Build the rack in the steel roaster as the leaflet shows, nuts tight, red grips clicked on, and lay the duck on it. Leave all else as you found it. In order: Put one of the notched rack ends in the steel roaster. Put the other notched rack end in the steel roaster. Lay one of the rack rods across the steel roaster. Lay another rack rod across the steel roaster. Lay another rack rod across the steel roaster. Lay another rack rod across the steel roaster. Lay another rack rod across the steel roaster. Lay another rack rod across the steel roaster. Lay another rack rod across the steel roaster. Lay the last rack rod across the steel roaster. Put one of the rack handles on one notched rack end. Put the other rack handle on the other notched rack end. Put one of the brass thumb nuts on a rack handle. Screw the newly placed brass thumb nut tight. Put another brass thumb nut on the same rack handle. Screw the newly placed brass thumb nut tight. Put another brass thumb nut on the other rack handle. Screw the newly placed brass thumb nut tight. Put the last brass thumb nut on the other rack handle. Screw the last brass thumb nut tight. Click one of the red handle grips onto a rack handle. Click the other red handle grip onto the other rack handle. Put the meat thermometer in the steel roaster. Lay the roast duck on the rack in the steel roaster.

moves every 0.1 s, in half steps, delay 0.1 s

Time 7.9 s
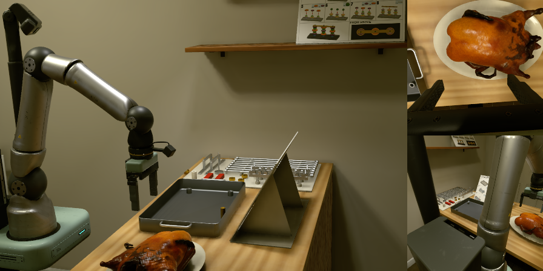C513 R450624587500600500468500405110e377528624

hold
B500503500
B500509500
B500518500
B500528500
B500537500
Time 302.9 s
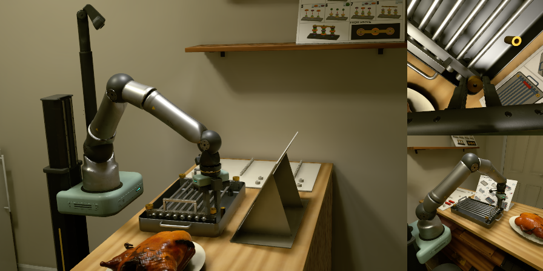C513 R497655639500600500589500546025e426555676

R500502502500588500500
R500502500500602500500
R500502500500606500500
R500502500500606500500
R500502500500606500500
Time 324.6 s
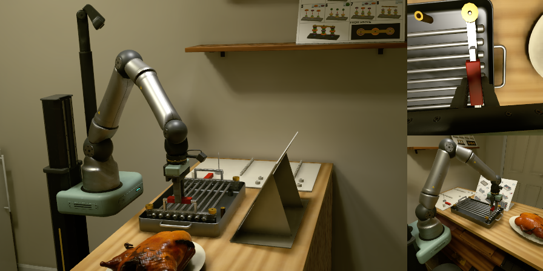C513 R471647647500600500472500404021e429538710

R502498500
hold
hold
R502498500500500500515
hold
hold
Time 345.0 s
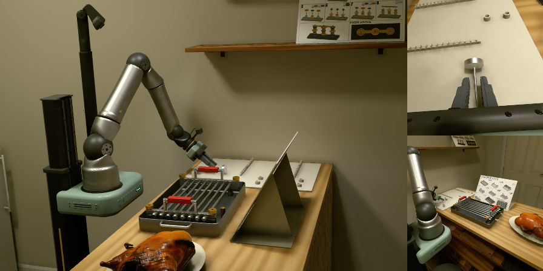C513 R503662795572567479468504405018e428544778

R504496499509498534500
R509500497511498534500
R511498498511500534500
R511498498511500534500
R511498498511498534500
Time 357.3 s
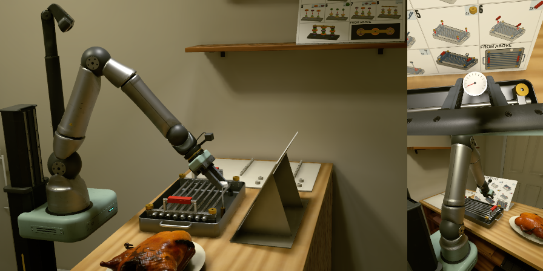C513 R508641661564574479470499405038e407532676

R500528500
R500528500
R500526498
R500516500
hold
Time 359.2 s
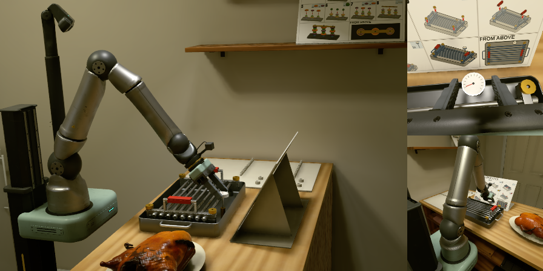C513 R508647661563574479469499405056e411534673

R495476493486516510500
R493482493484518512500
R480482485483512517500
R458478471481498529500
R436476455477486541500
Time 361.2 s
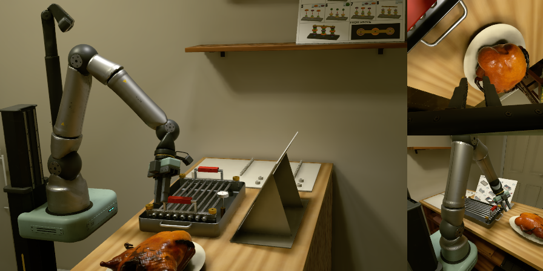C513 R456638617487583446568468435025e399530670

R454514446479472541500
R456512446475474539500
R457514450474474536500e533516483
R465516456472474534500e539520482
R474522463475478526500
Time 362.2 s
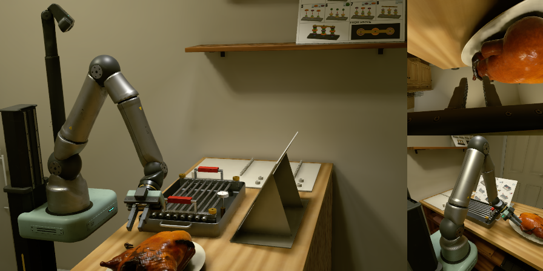C513 R439649597477550417596496471025e416538662

hold
R495510481502500502500
R490522462
R490524460502502502500
R491520466
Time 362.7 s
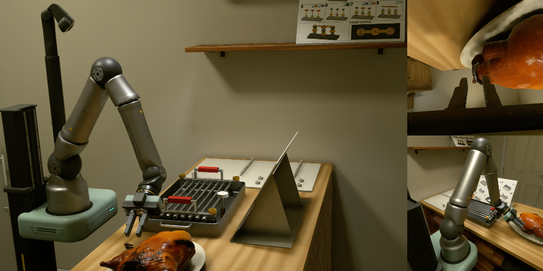C513 R438652592476551417596497471025e417540660

R493518470
R490516472
R490514474
R492516474
R492516474
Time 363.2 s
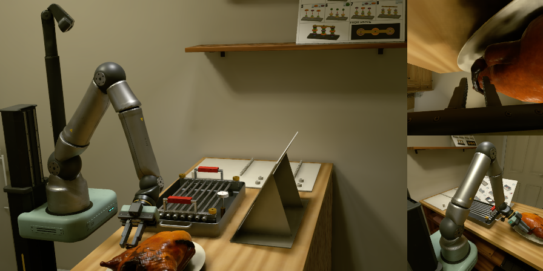C513 R436657584475551417595498470025e421544655

R494514477
R496508485
hold
hold
hold
R502500500500500500475
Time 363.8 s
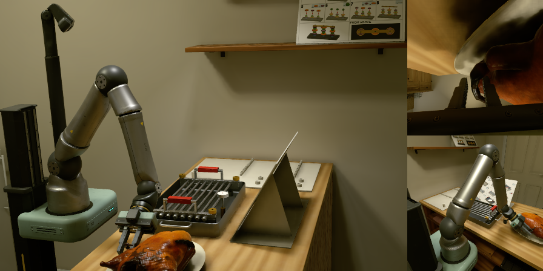C513 R434659579475551417595498470025e422546651

hold
R502500500
hold
hold
hold
R502490500505500509500
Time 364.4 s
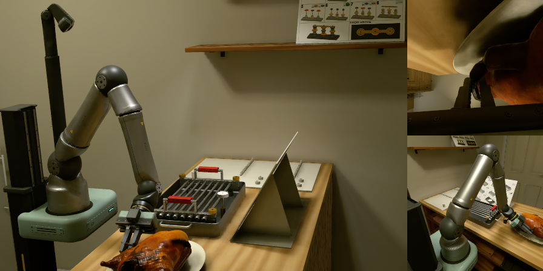C513 R435659579475551417595498470013e423546651

R504478499509500518500
R507464497510500524500
R507456495512500528500
R509452495514500529500
R509454495514502529500
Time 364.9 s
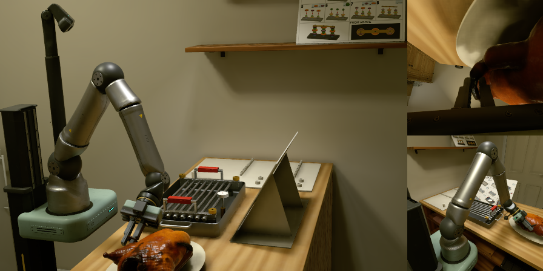C513 R436651579465553423594522472013e420543653

R511458494513502531500
R515460492513500533500
R517462493513500533500
R519464493513500533500
R520466491511500532500
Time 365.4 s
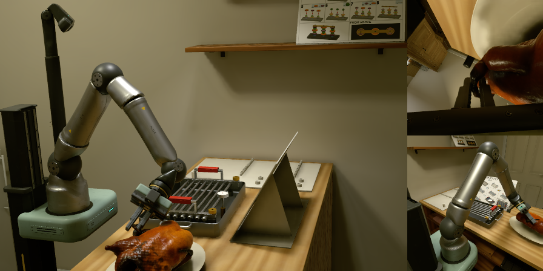C513 R440641577448551432582553477013e419544652

R522468489511500534500
R524468488509500534500
R524470488509500534500
R526470488507502534500
R528470488505502531500
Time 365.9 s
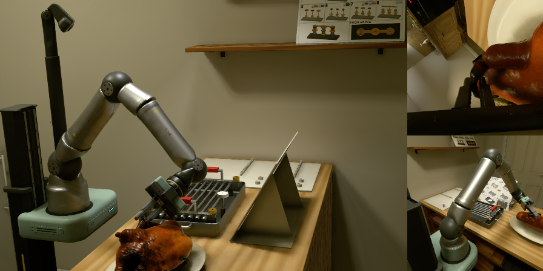C513 R447633575433539437559580487012e427551648

R528470488507502532500
R528466488507502532500
R528452488506500527500
R524438490505500521500
R513414496500500510500
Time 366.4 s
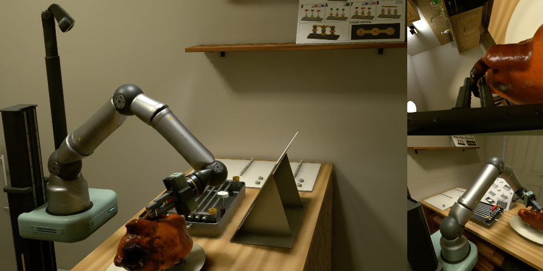C513 R455624571422525442533594496012e436560645

R502398500e474466510
R495392503494500499500
R496402501494500497500
R498422500
R498442502494500499500
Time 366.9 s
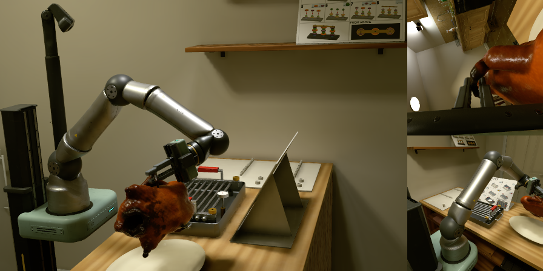C513 R456600571422524442532595497012e430553648

R500468502
hold
hold
hold
R500494500496500499500 B500503500
B500512500
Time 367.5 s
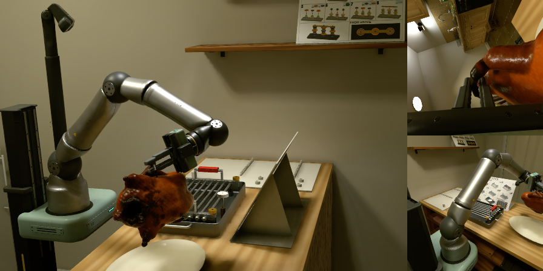C513 R455595571422524442532595496012e428551649

B501525500
B501538500
R503492507496500499500 B500548499
B500555499
R500492502 B500559499
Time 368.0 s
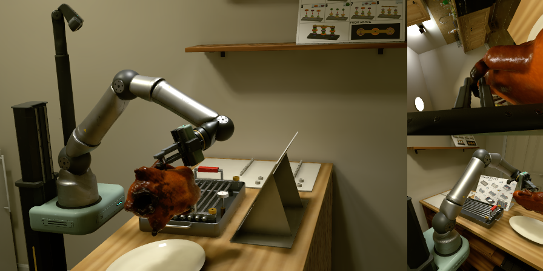C513 R461595589422524442532595495012e433551664

B501561500
B501560500
B500555499
B500548499
R498494500496500501500 B500539499
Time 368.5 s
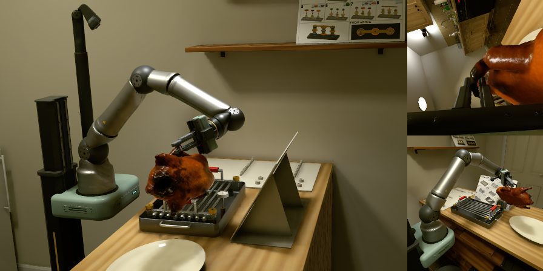C513 R471595620422524442532595495012e443551695

B500528500
B500515500
hold
hold
hold
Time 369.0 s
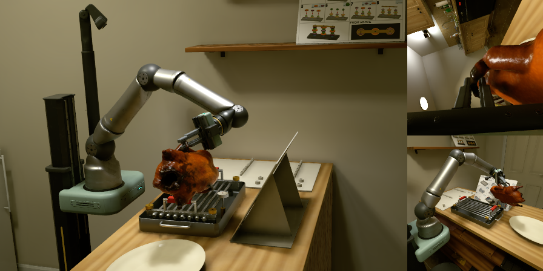C513 R475595629422523442532595495012e448551708

hold
hold
R500494500496500499500
hold
R500492502
hold
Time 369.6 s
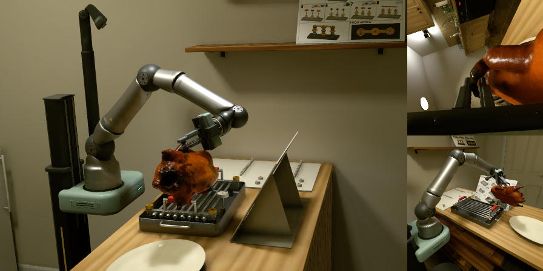C513 R475595629422523442532595494012e448551708

hold
R504494523496496499500
R511494548496490501500
R517492572498484502500
R519494582498482500500
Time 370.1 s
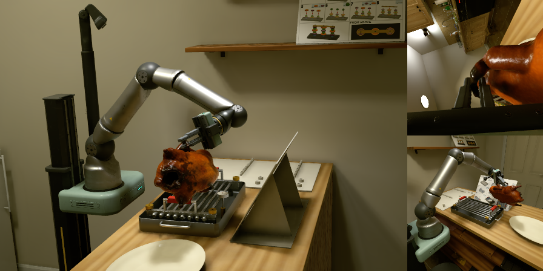C513 R475595632423523441532595494012e446549711

R520494590496480499500
R521492597496480499500
R521492597498480500500
R521492595498480502500
R521494595496480501500
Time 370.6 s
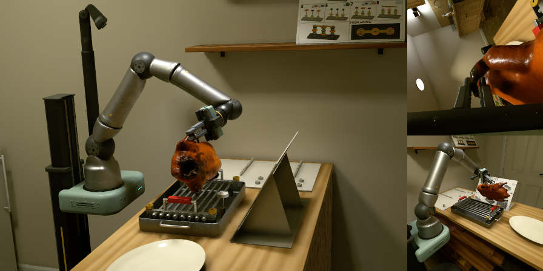C513 R481595659437523425532595502012e440540724

R523494595496480499500
R520492588496482499500
R518492578496484499500
R513494559496486499500
R510494540496492499500
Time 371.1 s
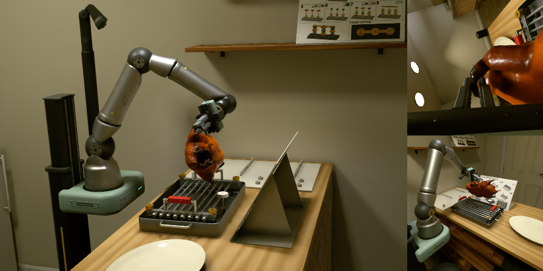C513 R487594682451522416530595507012e437537734

R503492519496496499500
R501494506
hold
hold
R498522502497506495500
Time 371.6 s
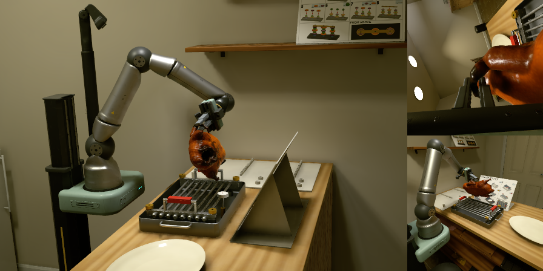C513 R489594689456521413529595508012e436537736

R495550503495510491500
R497570504497512493500
R493574505495512491500
R483564507494510485500
R472548510493506479500
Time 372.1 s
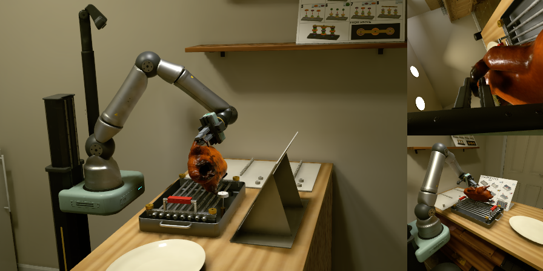C513 R488610690450523417535594504012e445542735

R462530510494502473500
R460520510493500468500
R456514511493502465500
R456516511494502463500
R458518512494502463500
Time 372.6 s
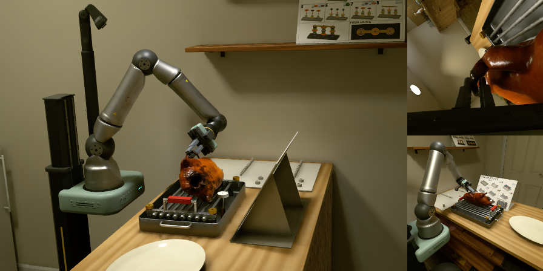C513 R479620692454531417555583500012e439538736

R460520512494502463500
R460526512494502463500
R461530514491500464500
R465530515491500466500
R465530515491500466500
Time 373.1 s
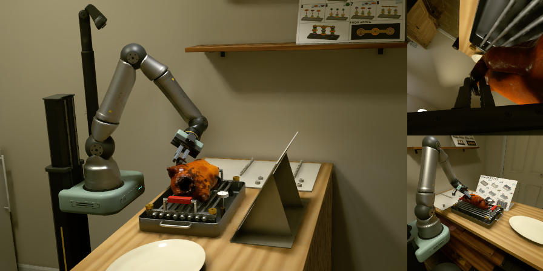C513 R467628694467541415584555494012e429533738

R470532513491500466500
R474534512491500466500
R480536509491500466500
R489536506491500466500
R502538500491500466500
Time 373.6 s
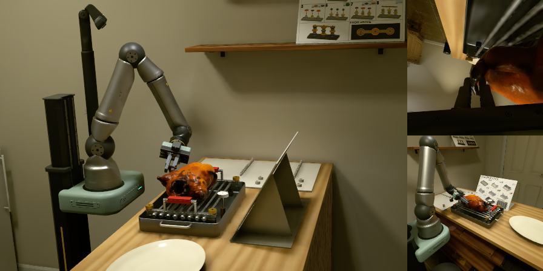C513 R459637697481541411597523490012e429533741

R515538496491500466500
R519530495494500473500
R515520496497498483500
R504508499497498491500
hold
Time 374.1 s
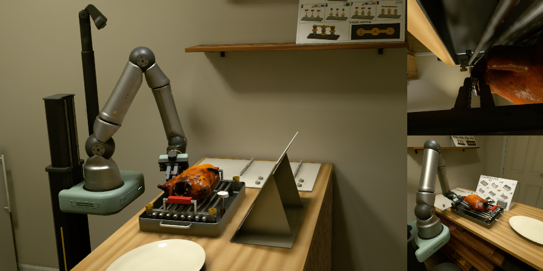C513 R461646697492538408599495489012e437537742

hold
R500500500496500499500
hold
hold
hold
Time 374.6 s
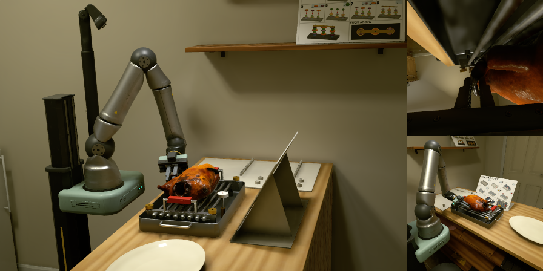C513 R461646697492537407599493489012e438538743

R502500500504500501512
hold
hold
R502496514500498502500
R503488531502498502500
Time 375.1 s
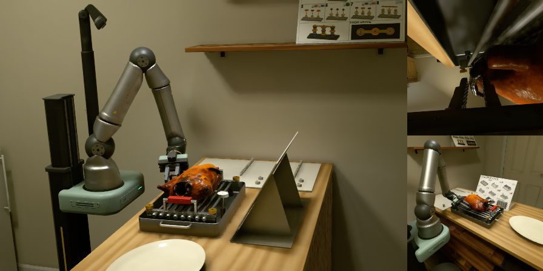C513 R461646697492539408599494489024e437537743

R504484539
R502482539
R502478537
R501470535
R503452531
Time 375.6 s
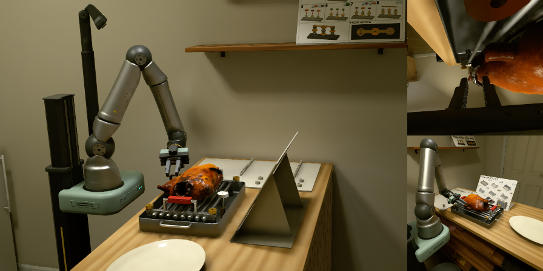C513 R462642705493539408599495490024e433535746

R504432525
R502418525
R504410527500502500540
R502410525500502500540
R503416521498500500540
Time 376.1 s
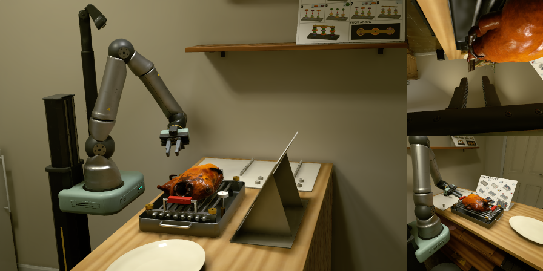C513 R463622714492540409599495489032e415528745

R502432514498500500540
R500452510500500500538
R501472506
hold
hold
